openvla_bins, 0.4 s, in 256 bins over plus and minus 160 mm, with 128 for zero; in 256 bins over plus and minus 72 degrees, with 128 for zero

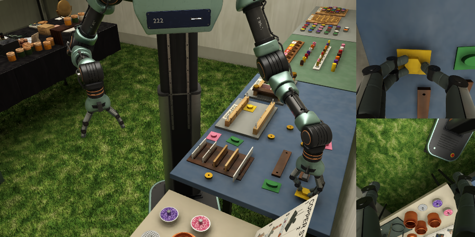R -286 38 1220, 4 83 55, 90 -27 34, 126, tips 0 -75 146, 12 74 147, -12 74 147. L 449 252 1131, 6 85 53, -82 -26 51, 20, tips 0 17 144, 12 -20 146, -12 -19 146. Base. Camera 881, -4 -84 -55

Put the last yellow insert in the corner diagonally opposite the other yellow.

128 128 128 128 128 128 255 128 128 128 128 128 128 128 128 128 106 63 137 129 140 136 10 128 128 128 128 128 128 128 128 128 128 128 128
